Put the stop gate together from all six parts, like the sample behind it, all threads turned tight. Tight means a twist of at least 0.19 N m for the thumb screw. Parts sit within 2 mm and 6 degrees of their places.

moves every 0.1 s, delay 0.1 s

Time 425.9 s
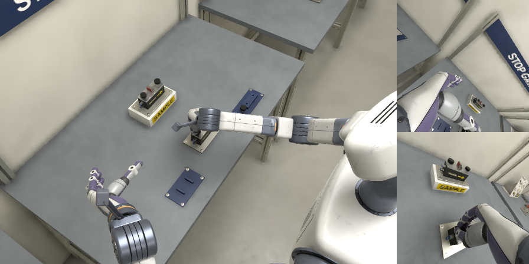C555 R497774447499600500473500596008t525540622i524561625m507564625r490541560l478540553e588740423 L453683354514525596592461496096t515512623i521394624m504394625r487393622l472396602e484725255

R504501500500500499500t490484501r500500502
Rt496494500r500500502l500500502
Rt499500500r500500502
Rt501503500r500500502
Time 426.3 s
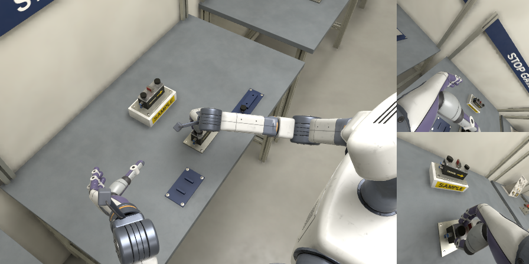C555 R499774447500600500473500596035t513520624i524571626m507571625r490541563l478539558e588740423 L454683354514525596592461496096t515512623i521394624m504394625r487393622l472396602e484725255

Rr500500502l501500501
Rt501501500
Rr500499501
Rr500499501l500500501
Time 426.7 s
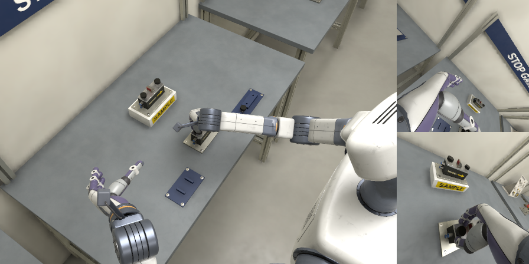C555 R499774447500600500473500596032t514523624i524571626m507571625r490541565l479539559e588740423 L454683354514525596592461496096t515512623i521394624m504394625r487393622l472396602e484725255

hold
R500497500t500499500i500501500m500501500
R500492500500499500500
R503484503500496500500e505493510
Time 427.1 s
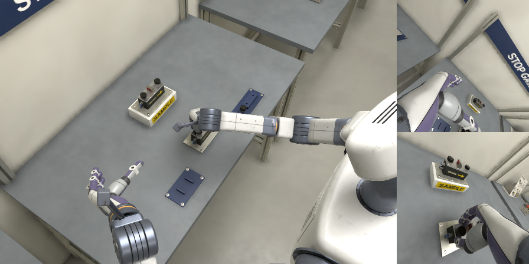C555 R498774447500600500473500596033t515523624i524571626m507571625r490540566l479539560e588740423 L454683354514525596592461496096t515512623i521394624m504394625r487393622l472396602e484725255

R509476507500490500500
R519476516500482500500
R531484525500475500500
R541492532500471500500
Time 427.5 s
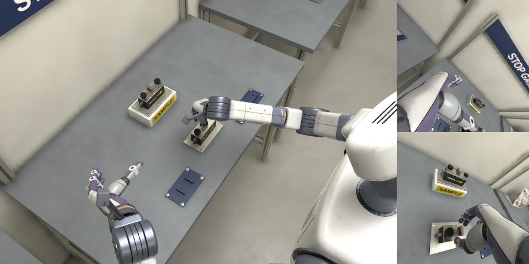C555 R504765451500600500455500590034t515522624i524572626m507572625r490540566l479539560e594737430 L453683354514525596592461496096t515512623i521394624m504394625r487393622l472396602e485725255

R547497536500471500500
R549499538499471500500
R548500538499471500500
R547501538499471501500
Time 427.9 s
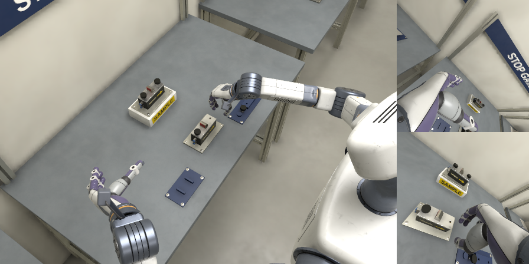C555 R523764466501600500423501563034t515522624i524572626m507572625r490540566l479539560e621727440 L454683354514525596592461496096t515512623i521394624m504394625r487393622l472396602e485725255

R547504537500471501500
R542510534500471501500
R534520529500472501500
R522527519500477500500
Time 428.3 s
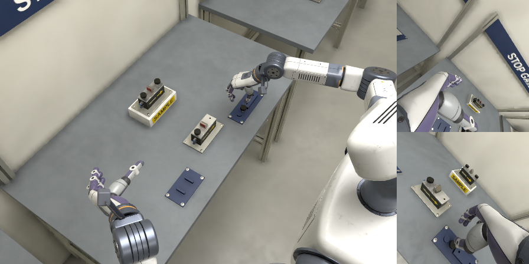C555 R541767481500600500403500526034t515522624i524572626m507572625r490540566l479539560e640710446 L454683354514525596592461496096t515512623i521394624m504394625r487393622l472396602e485725255

R511527510500484500500
R503519503500491500500
R501508500500496500500
hold
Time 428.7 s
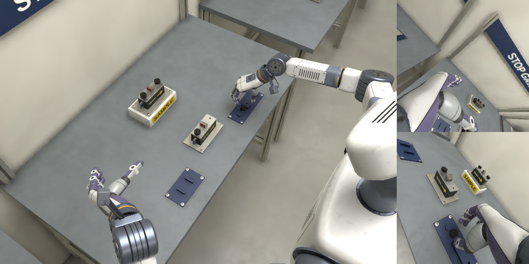C555 R545776485500600500400500506034t515522624i524572626m507572625r490540566l479539560e639712445 L454683355514525596592461496096t515512623i521394624m504394625r487393622l472396602e485725255

hold
R500501500
hold
hold
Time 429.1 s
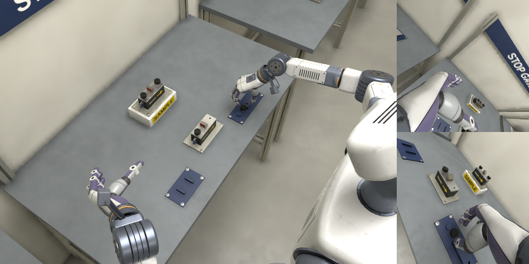C555 R546776484500600500400500505034t515522624i524572626m507572625r490540566l479539560e639712445 L454683354514525596592461496096t515512623i521394624m504394625r487393622l472396602e485725255

hold
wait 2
R500504500
R500510500
R500516500
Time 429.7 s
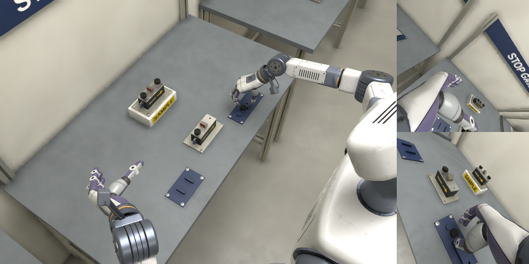C555 R545777484500600500400500505034t515522624i524572626m507572625r490540566l479539560e638713445 L454683354514525596592461496096t515512623i521394624m504394625r487393622l472396602e485725255

R500517500
R500514500
R500510500
hold
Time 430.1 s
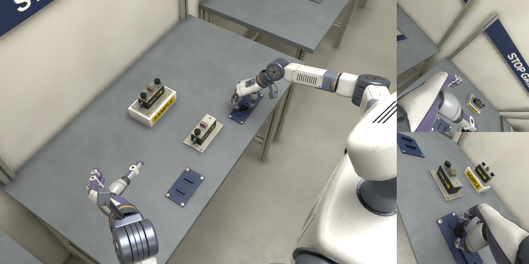C555 R545783484500600500400500505034t515522624i524572626m507572625r490540566l479539560e637716443 L454683354514525596592461496096t515512623i521394624m504394625r487393622l472396602e485725255

hold
hold
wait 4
Rt500505500i500494500m500495500
hold
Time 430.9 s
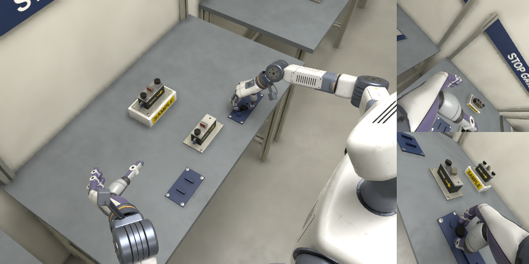C555 R545784484500600500400500505034t515522624i524571626m507572625r490540566l479539560e636717443 L454683354514525596592461496096t515512623i521394624m504394625r487393622l472396602e485725255

R500499500t500505500i500494500m500495500
Rt500504500i500494500m500495500
Rt500504500i500494500m500495500
Rt500504500m500495500
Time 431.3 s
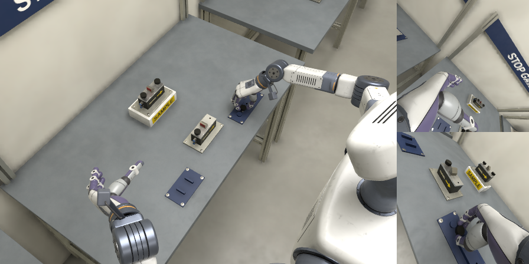C555 R545784484500600500400500505021t515528624i524564626m507565625r490540566l479539560e636716443 L454683354514525596592461496096t515512623i521394624m504394625r487393622l472396602e485725255

Rt500501500i500497499m500499500
Rt501508498i499495498m499498499r500500499l500500499
Rt502515495i499493497m499495497r500500497l500500497
Rt502519494i498491497m499493497l501500497
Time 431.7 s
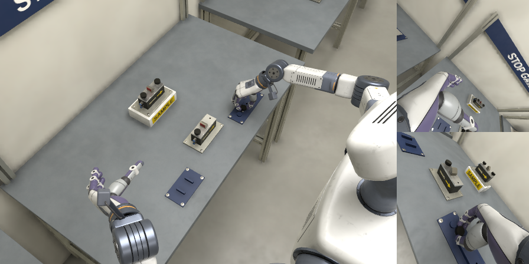C555 R545784484500600500400500505019t514528625i524562626m506563625r490540566l479539559e636716443 L454683354514525596592461496096t515512623i521394624m504394625r487393622l472396602e485725255

R500498500i498490497m500493497r500500497
R500494500r500500497l501501498
R497487498500497500500i498489497l500500498
R492480495500492500500r500500497l500500498
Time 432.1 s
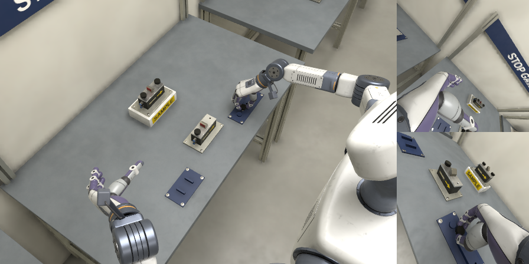C555 R546783484500600500400500505017t515530624i524562626m506562625r490540562l479540556e637716443 L454683354514525596592461496096t515512623i521394624m504394625r487393622l472396602e485725255

R483478491500485500500r500500497l500500498
R474481486500478500500
R466484482500473500500m500493497r500501497l500501498
R460485479499471500500
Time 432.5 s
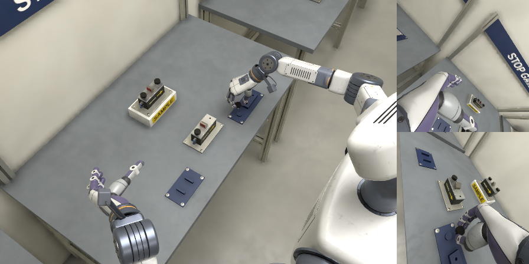C555 R537774480500600500402500480017t515530624i524562626m506562625r490540559l479540554e631716445 L454683354514525596592461496096t515512623i521394624m504394625r487393622l472396602e485725255

R458486477499469499500
R459488477500469499500r499501499l500501498
R462491479500471500500
R467495481500474500500
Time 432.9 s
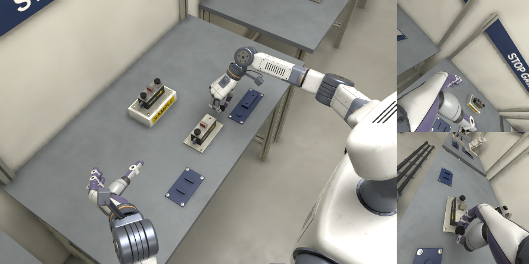C555 R520769471500600500420500440017t515530624i524562626m506562625r490541557l478541551e610718447 L454683354514525596592461496096t515512623i521394624m504394625r487393622l472396602e485725255

R475501486500480500500r500502499
R485506492500487500500
R493507496500493500500
hold
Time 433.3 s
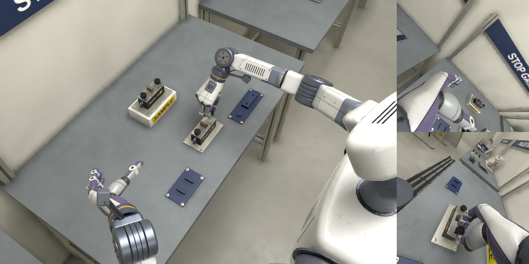C555 R511769466500600500438500421017t515530624i524562626m506562625r490543556l478542551e593717445 L453683354514525596592461496096t515512623i521394624m504394625r487393622l472396602e485725255

hold
hold
hold
hold
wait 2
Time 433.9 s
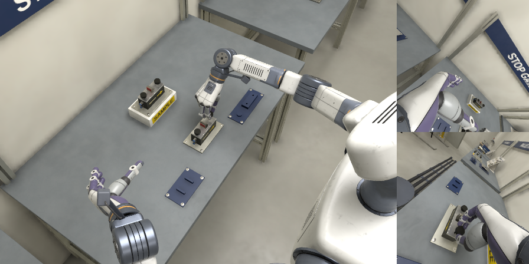C555 R511770465500600500439500421017t515530624i524562626m506562625r490543556l478542551e591717445 L454683354514525596592461496096t515512623i521394624m504394625r487393622l472396602e485725255

R500501501498500501500
R500501501496500501500
R500502501496500501500
R500502501
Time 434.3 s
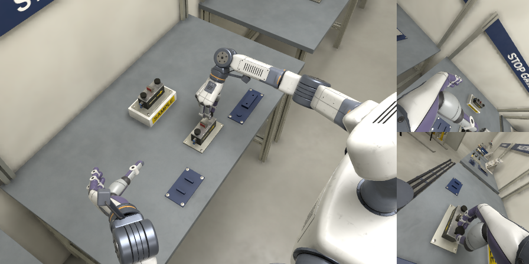C555 R511770465499600496439497421017t515530624i524562626m506562625r490543556l478542551e591717445 L454683354514525596592461496096t515512623i521394624m504394625r487393622l472396602e485725255

R500503500
R500503500
R500504500
R499504500
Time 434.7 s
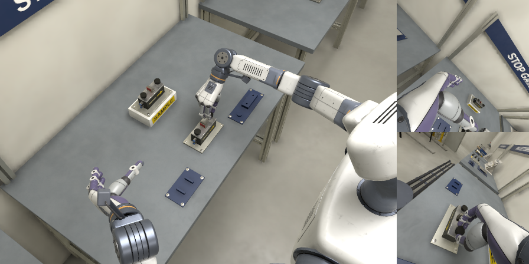C555 R511771466499600496439496421017t515530624i524562626m506562625r490543556l478542551e590717444 L454683354514525596592461496096t515512623i521394624m504394625r487393622l472396602e485725255

R499504500
R500503500
R500502500
hold
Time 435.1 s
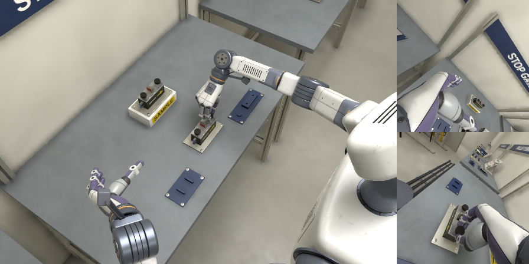C555 R511773465499600496439496421017t515530624i524562626m506562625r490543556l478542551e589718444 L454683354514525596592461496096t515512623i521394624m504394625r487393622l472396602e485725255

hold
R499501499503503499500
R500501499504508499500t501518494i498488496
R500501499503519499500e526505503
R500501500501530499500
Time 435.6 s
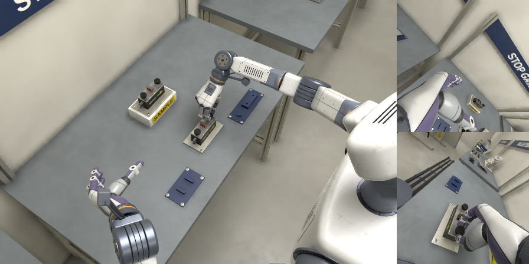C555 R511773465500600499435499424017t514529624i524561626m506562625r490543556l478542551e592719444 L454683354514525596592461496096t515512623i521394624m504394625r487393622l472396602e485725255

R500501501501541500500t503519494i498489496
R500501501501549500500t504520494e542513496
R500500500500551501500e533523485
R500500500500551501500m499492498e520534474
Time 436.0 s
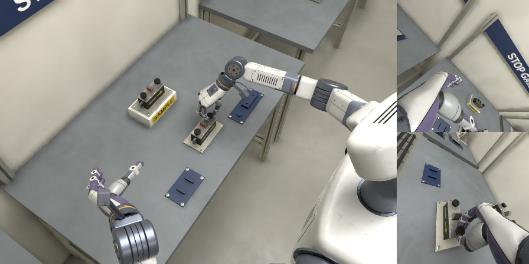C555 R511773465501600500405501469017t513529624i524561625m507562625r490543556l478542551e607722444 L454683354514525596592461496096t515512623i521394624m504394625r487393622l472396602e485725255

R500500501500552500500e508534472
R500500501500554500500
R500501501501554500500t505518495i498490497m500493497
R501501501501555499500
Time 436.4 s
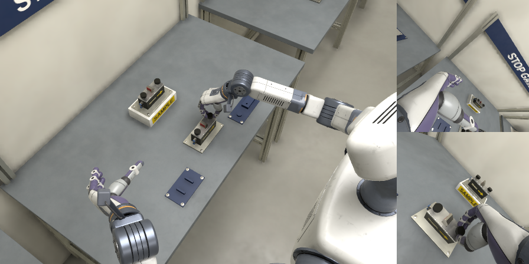C555 R511773465500600499409500541017t512530624i524561625m506562625r490543556l478542551e612735434 L454683354514525596592461496096t515512623i521394624m504394625r487393622l472396602e484725255

R501501501500556499500t505516495i498491497m500494497
R500501500500557499500t504515496m500495498
R500501500500557499500t504514496i498491497
R500501500500556498500
